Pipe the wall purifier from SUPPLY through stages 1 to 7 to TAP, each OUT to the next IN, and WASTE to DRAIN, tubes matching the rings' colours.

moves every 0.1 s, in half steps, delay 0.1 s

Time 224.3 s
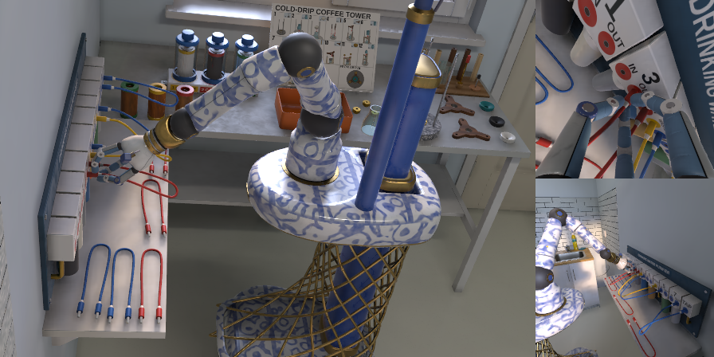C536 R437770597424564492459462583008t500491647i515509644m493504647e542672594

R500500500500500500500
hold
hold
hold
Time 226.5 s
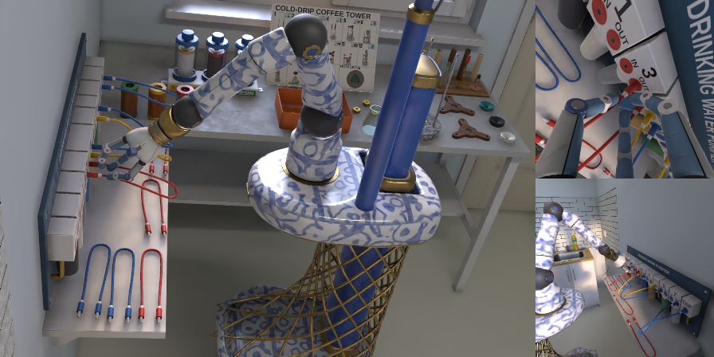C536 R442765598430571491451462578022t500481647i515509647m483510647e544664606

R521490545509488486500
R520488549509488486500
R518490551509488486500
R517494554509488486500
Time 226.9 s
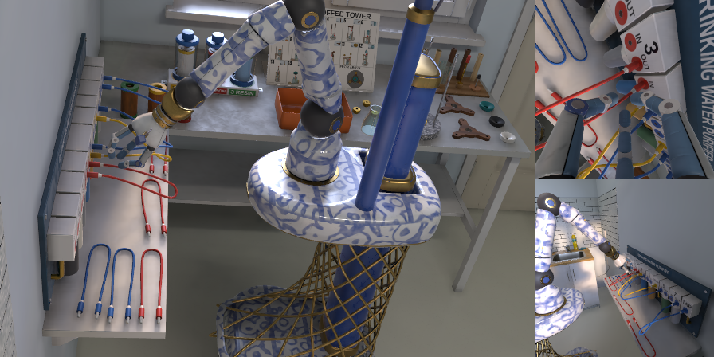C536 R446763608438578491441462571022t500481647i516509647m484510647e542657626

R517498556509488486500
R517502556509488486500e503498547
R520500569512484481500e506498542
R526500597516478474500
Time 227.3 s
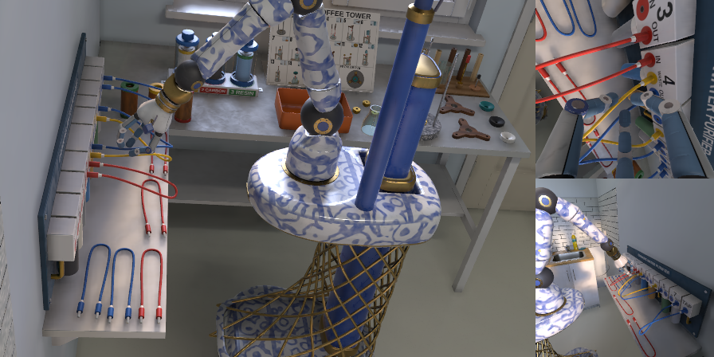C536 R450762618446584492433463564022t500481647i516509647m484510647e543656641

R534498621518472469500
R536498629518468469500
R537498631518466471500
R537498631516464472500
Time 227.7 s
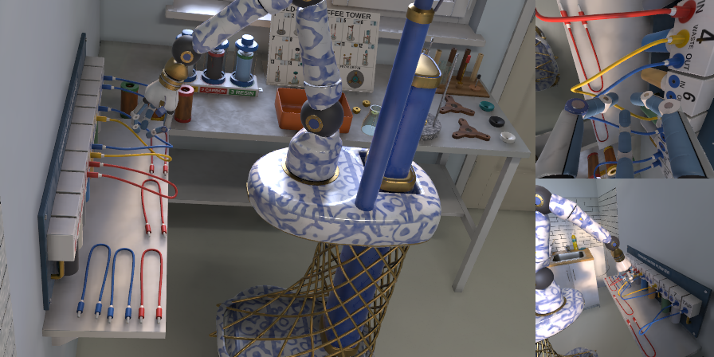C536 R457762643466594494415472544022t500481647i516509647m484510647e545655651

R538502631512462473500
R538508627511462475500
R531528608511460475500
R519566574511460475500
